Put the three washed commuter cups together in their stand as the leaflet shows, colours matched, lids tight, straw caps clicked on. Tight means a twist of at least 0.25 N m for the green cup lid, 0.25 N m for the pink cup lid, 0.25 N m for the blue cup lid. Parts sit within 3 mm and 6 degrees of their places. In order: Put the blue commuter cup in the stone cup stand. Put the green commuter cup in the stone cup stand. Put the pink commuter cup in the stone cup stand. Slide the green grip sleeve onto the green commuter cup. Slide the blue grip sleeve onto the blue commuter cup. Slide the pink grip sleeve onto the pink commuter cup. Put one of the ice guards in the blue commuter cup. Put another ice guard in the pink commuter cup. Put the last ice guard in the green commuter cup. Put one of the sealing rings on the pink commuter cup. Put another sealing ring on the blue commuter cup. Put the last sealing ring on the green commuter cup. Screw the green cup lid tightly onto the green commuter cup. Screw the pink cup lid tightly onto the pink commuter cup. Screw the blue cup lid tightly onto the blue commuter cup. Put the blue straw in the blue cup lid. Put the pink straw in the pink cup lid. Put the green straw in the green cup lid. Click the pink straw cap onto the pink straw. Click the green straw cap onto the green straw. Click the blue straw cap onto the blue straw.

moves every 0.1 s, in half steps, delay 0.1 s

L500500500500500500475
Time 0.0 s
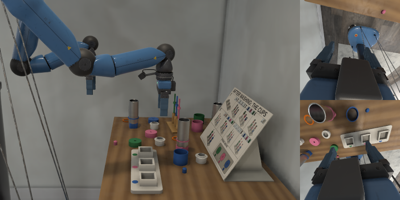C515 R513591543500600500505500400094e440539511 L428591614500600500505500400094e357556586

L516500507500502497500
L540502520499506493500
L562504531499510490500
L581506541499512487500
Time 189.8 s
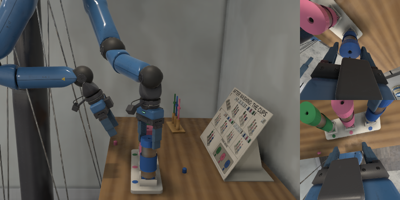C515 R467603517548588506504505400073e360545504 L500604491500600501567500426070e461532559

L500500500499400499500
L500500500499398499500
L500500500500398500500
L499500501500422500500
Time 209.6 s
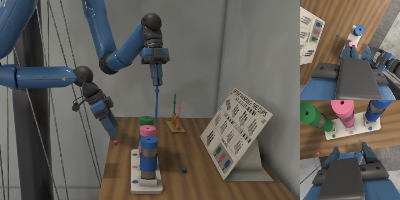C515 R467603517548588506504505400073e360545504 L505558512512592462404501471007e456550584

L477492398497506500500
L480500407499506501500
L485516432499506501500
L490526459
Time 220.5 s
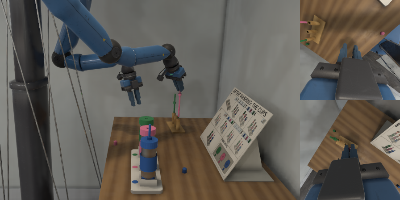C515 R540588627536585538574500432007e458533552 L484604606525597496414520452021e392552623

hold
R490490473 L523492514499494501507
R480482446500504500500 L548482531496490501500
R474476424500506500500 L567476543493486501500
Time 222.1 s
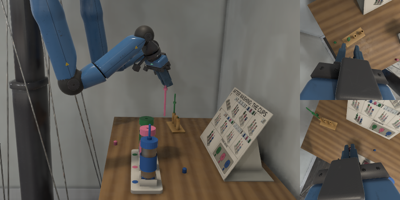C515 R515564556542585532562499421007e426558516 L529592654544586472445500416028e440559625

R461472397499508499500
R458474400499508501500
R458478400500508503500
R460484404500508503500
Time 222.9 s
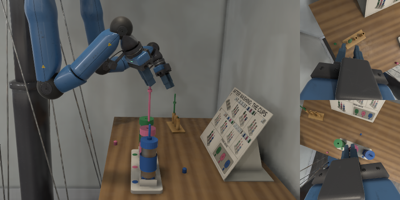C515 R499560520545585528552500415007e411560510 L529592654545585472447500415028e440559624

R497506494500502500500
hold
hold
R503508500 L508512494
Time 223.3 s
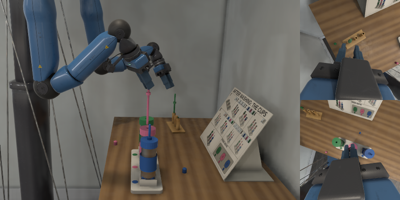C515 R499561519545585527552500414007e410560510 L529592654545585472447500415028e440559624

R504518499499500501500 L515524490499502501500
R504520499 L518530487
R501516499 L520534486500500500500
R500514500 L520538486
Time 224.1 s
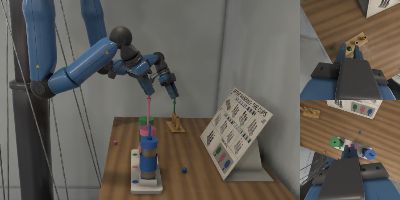C515 R500566519545585527552500414007e407560510 L536606650544585471446499416028e443558625

R500500500 L501502499
hold
L500500500500500500472
hold
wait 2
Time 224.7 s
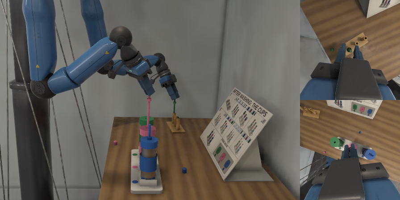C515 R500566519545585527552500414007e407560510 L537606649544585472446500416026e443558625

hold
L497500500
hold
hold
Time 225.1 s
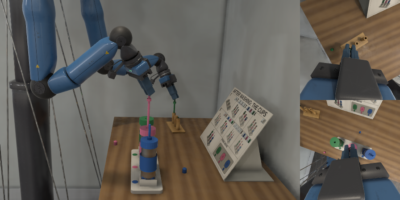C515 R500566519545585527552500414007e407560510 L537606649544585472446500416007e443558625

L500490500
L500474500
L500458500
L500442500
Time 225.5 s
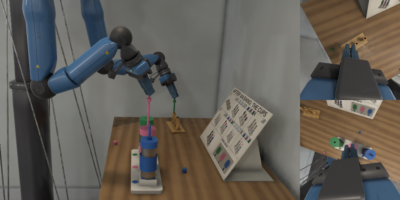C515 R500566519545585527552500414007e407560510 L537602649544585472446500416007e443558625

L500436500
L500440500
L500458500
L500482500
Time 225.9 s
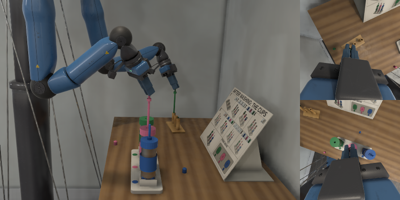C515 R500566519545585527552500414007e407560510 L537589650544585472446500416007e445558626

hold
hold
R500518500
R500540500
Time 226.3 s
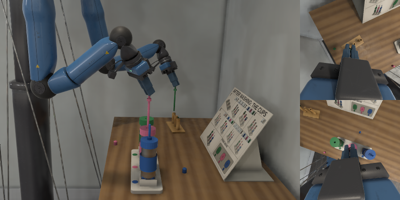C515 R500567519545585527552500414007e406560511 L537588649544585472446500416007e445558626

R497556500
R497564500
R500568500
R500568500
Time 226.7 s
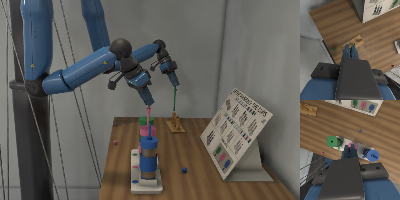C515 R500578519545585527552500414007e401559511 L537588649544585472446500416007e445558626

R500558500
R500544500
R500528500
R500514500500500500514
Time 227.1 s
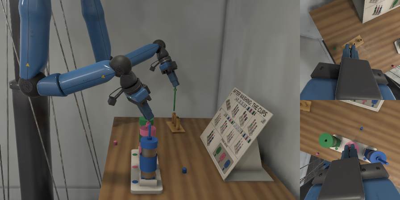C515 R500591519545585527552500414007e396559512 L537588649544585472446500416007e445558626

R500506500 L500498500
hold
hold
R496496499 L499498496
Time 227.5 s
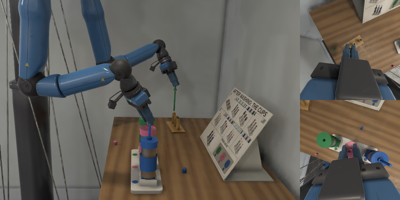C515 R500593519545585527552500414021e396559512 L537588649544585472446500416007e445558626

R487476493 L491492475
R479458487 L481484451
R476456485 L473476428
R479462487 L468470413500502500500
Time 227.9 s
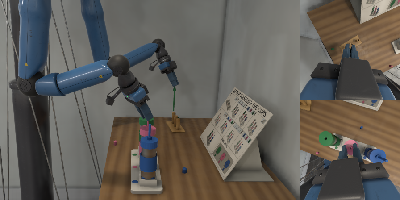C515 R497587517545585527552500414021e394558512 L534586642544585472446500416007e439559622

R487476493 L466468407
L465468404
L465470404
L467470405497502500500
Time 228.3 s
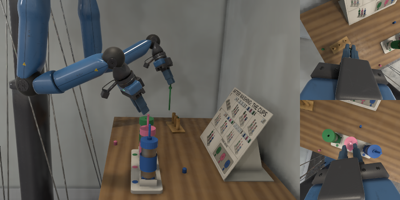C515 R494583516545585527552500414021e394558513 L527579624544585472446500416007e431560617

R500500500 L467470405499504499500
L465468404
L464468403
L465468401499502501500
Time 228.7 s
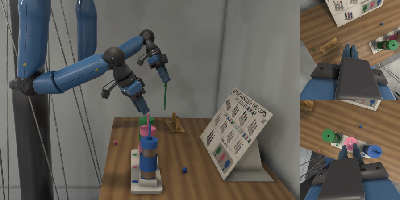C515 R495583516545585527552500414021e394558513 L518572600544585472445501417007e422560617

L467468403
L468470404497502500500
L467470403
L465470401499502501500
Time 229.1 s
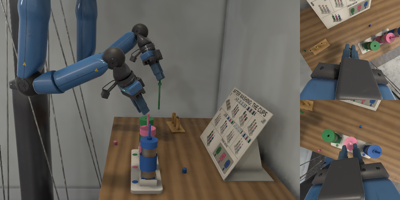C515 R495583516545585527552500414021e394558513 L511565579544585471444500417007e423560619

L465472401
L467474403500504500500
L467478405
L470486414
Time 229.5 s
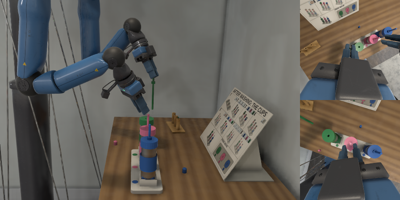C515 R495583516545585527552500414021e394558513 L503559557544585471443501418007e431560614

L478504436499502501500
L487520462
L494518483
hold
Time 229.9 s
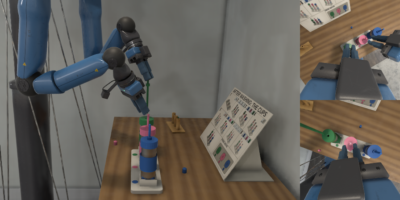C515 R495583516545585527552500414021e394558513 L498560545543585470442500418007e433560611

hold
hold
L501508499
L501518499
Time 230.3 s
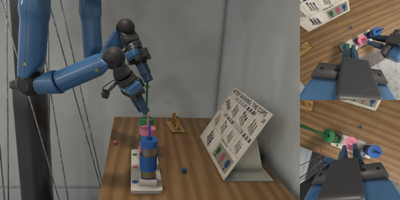C515 R495583516545585527552500414021e394558513 L498561545543585470442500418007e433560612

L501518501
L501514501
L500514500
L500514500
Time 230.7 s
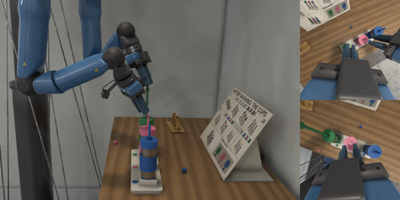C515 R495583516545585527552500414021e394558513 L499565545543585470442500418007e431560613

hold
hold
hold
L500518500
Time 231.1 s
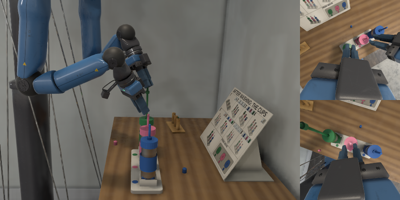C515 R495583516545585527552500414021e394558513 L499566545543585470442500418007e431560614

L500540500
L499556501
L499564501
L500568500
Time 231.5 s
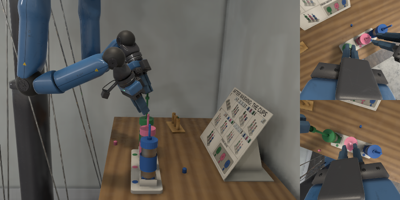C515 R495583516545585527552500414021e394558513 L499576545543585470442500418007e427560619

L500568500
L499558501
L500544500
L500528500
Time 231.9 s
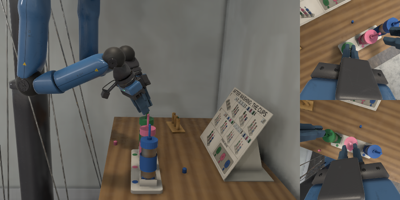C515 R495583516545585527552500414021e394558513 L499590545543585470442500418007e424559622

L499514501500500500515
L499506501500502500514
hold
hold
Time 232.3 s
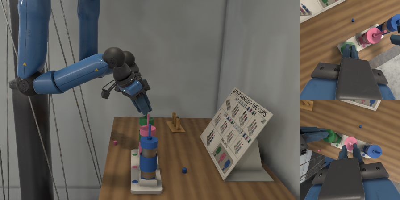C515 R495583516545585527552500414021e394558513 L499593545543585469441500419015e423559623

hold
hold
R497500503500500500516 L497494500
R479500516496492501500 L487476507
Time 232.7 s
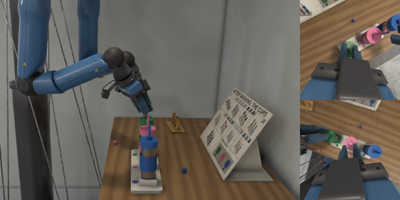C515 R495583516545585527552500414021e394558513 L499593545542585469441500419021e423559623

R459504533490482501500 L477456517
R449516551489474503500 L472446534504498504500
R449528563487468504500 L473450552509498508500
R458542568487466504500 L489480576513500515500
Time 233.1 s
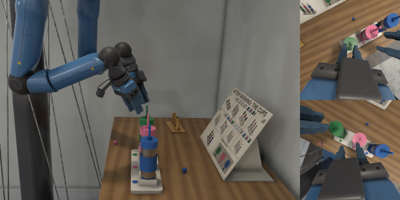C515 R484587527538589527567494426037e386557510 L493582552540587472442501418021e421559625

R465554570489468506500 L508514595517500520500
R469560571490468507500 L516528600519498521500
R469560571493466507500 L516530595517498520500
R469560571493466507500 L513526578514500514500
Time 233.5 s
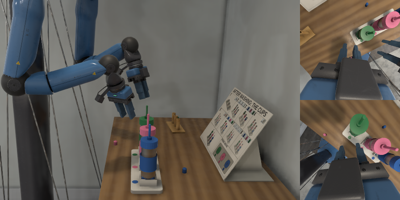C515 R477599542526592527584492446037e386556503 L495586573527595483442502418021e417559624

R466560571494466506500 L509518557511500511500
R466560571494464506500 L503510531
R468560569496464507500
R468562569499466507500
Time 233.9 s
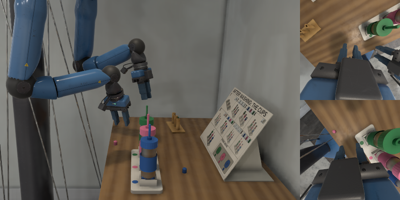C515 R470613558514595528595494470037e393558500 L497589581522597488442503419021e417559622

R469562568499466507500
R472562562500466506500
R475560557500468506500
R483552543501474504500
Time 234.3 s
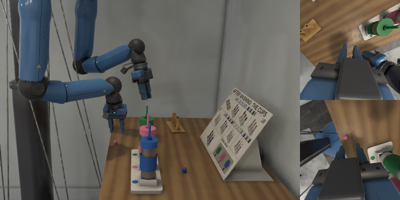C515 R463627572503596529600498496037e402559504 L497589581522597488442503419021e417559622

R492540526503482503500
R497522511501490501500
hold
hold
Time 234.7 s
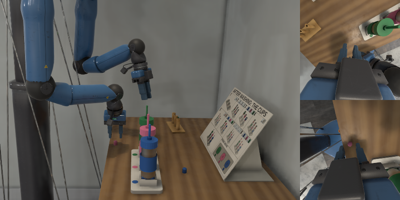C515 R462633576499596530600499505037e405560506 L497589581522597488442503419021e417559622

hold
R497512503
R497526506
R500532508
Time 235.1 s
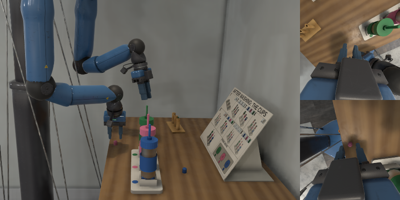C515 R462636576499595530600499505037e405560506 L497589581522597488442503419021e417559622

R499532510
R499528507
R500520506
R499510504
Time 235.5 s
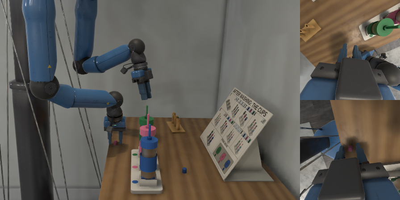C515 R462642578499595530600500505037e407560508 L497589581522597488442503419021e417559622

hold
R500500500
R500500500499500501471
hold
hold
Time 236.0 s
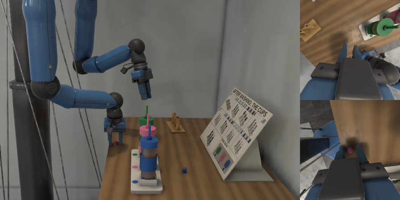C515 R462643578499596529600500505037e408560509 L497589581522597488442503419021e417559622

hold
hold
hold
R500498500
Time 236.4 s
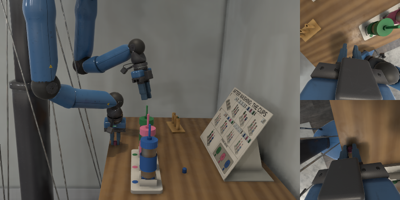C515 R462643578499596529600500505016e408560509 L497589581522597488442503419021e417559622

R500486500
R500472500
R500462500
R500460500
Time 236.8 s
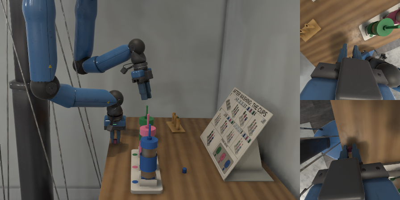C515 R462638578499596529600500505016e407560508 L497589581522597488442503419021e417559622

R500474500
hold
R500498500
hold
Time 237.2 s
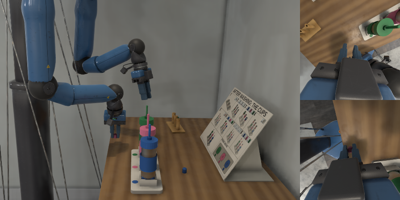C515 R462634578499596529600500505016e406560507 L497589581522597488442503419021e417559622

R503496497500502500500 L501500504500500500516
R508482483500508500500 L511508523
R517464466499516501500 L520518545500498500500
R525446449497524500500 L529524565500496500500
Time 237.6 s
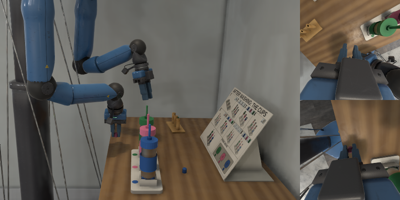C515 R464630574500596529600501498016e404560506 L499591586522597488443503418033e416559622

R531434440497530500500 L534530579
R534430435497532500500 L539532586500496497500
R535428433496532501500 L539532589500496497500
R536428432496534501500 L539534589499496499500
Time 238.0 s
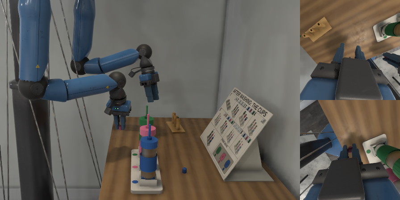C515 R470616562506596527598500478016e399559504 L506597602523597488445502417037e415559618

R536428432497534500500 L539534589
R539430432499532499500 L540534590501496499500
R542430432497532500500 L540534590501496499500
R545432432499534501500 L542532589501496499500
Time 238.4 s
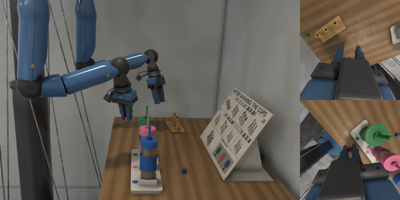C515 R478600547512596524589500454016e397559505 L515605622523596487447502415037e422560615

R548434432500534500500 L542532589501496499500
R551436432500534497500 L540534590499496499500
R555438433500536497500 L540534590499496499500
R553446435501536499500 L542534589501496499500
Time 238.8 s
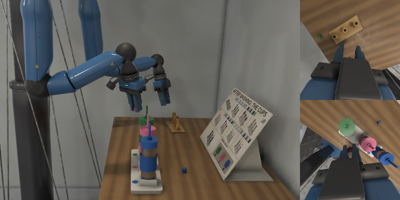C515 R489586531519596520574500433016e403560509 L524613641524596486449501414037e434560618

R549458439501534499500 L540536587501496499500
R538488453500530497500 L540538587500496500500
R525512472500526497500 L540540585500496500500
R513512487501516499500 L539542578501496499500
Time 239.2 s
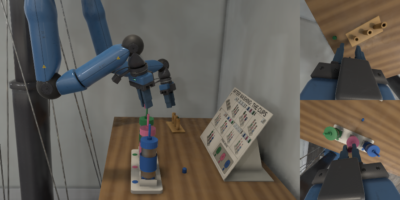C515 R498580519525596516553500415016e412560510 L534623663525596486452500413037e451556630

R503504497 L536544566501496499500
L527542544500496500500
L520536520
L511520506501498499500
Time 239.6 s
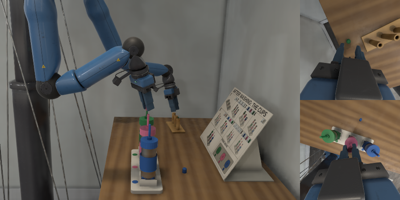C515 R499581519526595516551500414016e412560510 L539631673526596486454499411037e460552637

L504504501
L500500500
hold
R500500500 L500502500
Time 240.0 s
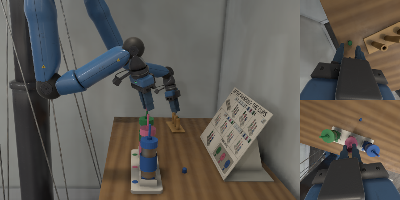C515 R499581519526595516551500414016e412560510 L540633673526596487454500411037e462550639

R500508500 L504512499
R501518501497500500500 L510524496
R501520499 L511532494
R500518500 L508534494
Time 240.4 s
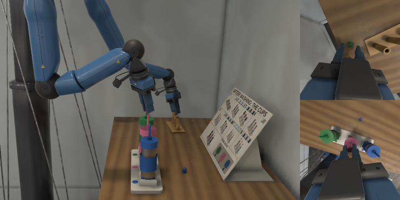C515 R499584519526596514551499414016e411560510 L542637673526596487454500411037e464549640

R500516500 L507528496
R500512500 L506522497
R497508500
L500502500
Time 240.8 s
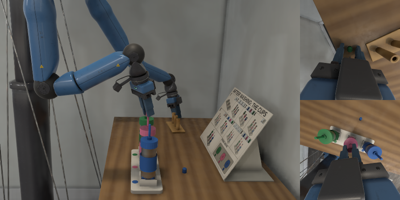C515 R499587519526596514551499414016e410560510 L543643672526596487454500411037e470546642

R500500500
L499500499500500500471
L500498500
hold
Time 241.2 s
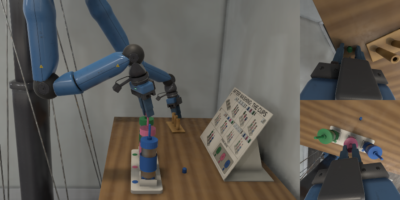C515 R499587519526596514551499414016e409560510 L543643672526596487454500411037e470546642

hold
L500500500
hold
L500496500
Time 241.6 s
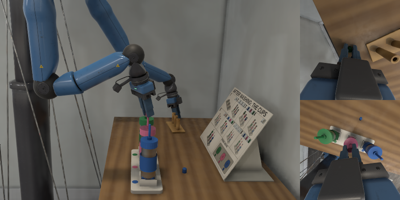C515 R499587519526596514551499414016e409560510 L543643672526596487454500411016e470546642

L500484500
L499472499
L499462499
L499460499
